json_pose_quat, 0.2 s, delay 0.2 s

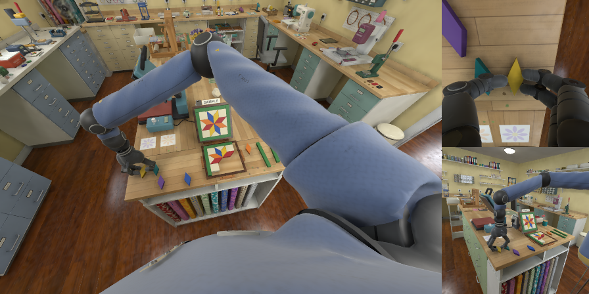R 583 306 13, 0 0 -100, 9 100 0, 23, tips 0 -25 159, 15 21 161, -15 20 160. Base. Head -12 52. Camera 130 -16 712, 59 -13 -80, -22 -98 0
{"arm": {"position": [0.583, 0.306, 0.013], "rotation": [0.000, -0.046, -0.999, 0.002], "gripper": 0.023, "thumb": [0.000, -0.025, 0.159], "index": [0.015, 0.021, 0.161], "middle": [-0.015, 0.020, 0.160]}, "base": [0.000, 0.000, 0.000], "head": [-0.217, 0.916]}

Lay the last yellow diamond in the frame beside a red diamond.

{"arm": {"position": [0.583, 0.306, 0.018], "gripper": 0.007, "thumb": [0.000, -0.022, 0.158], "index": [0.015, 0.019, 0.160], "middle": [-0.015, 0.020, 0.159]}}
